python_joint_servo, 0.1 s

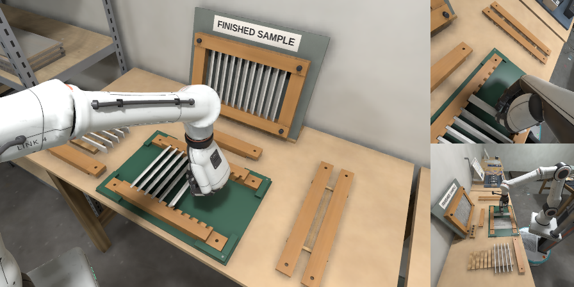R joints -12 9 109 -23 73 57, 525 143 66, -26 51 -82, 35 -75 -57, 0, tips 21 56 176, 34 77 178, 9 78 178, -15 61 79, -31 60 72. Torso joints 403. Base. Camera 283 -320 736, 40 58 -71, 82 -57 0
arm.servo_j([-0.216, 0.160, 1.898, -0.406, 1.282, 1.004])
arm.gripper.move(0.000)
arm.move_thumb(0.021, 0.056, 0.176)
arm.move_index(0.034, 0.077, 0.178)
arm.move_middle(0.009, 0.078, 0.178)
arm.move_ring(-0.015, 0.061, 0.079)
arm.move_little(-0.031, 0.060, 0.072)
torso.move(0.403)
base.move(0.000, 0.000, 0.000)

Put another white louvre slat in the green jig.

arm.servo_j([-0.229, 0.162, 1.901, -0.417, 1.277, 1.031])
arm.move_thumb(0.025, 0.085, 0.164)
arm.move_index(0.031, 0.062, 0.172)
arm.move_middle(0.008, 0.065, 0.171)
arm.move_ring(-0.014, 0.061, 0.079)
arm.move_little(-0.031, 0.060, 0.073)
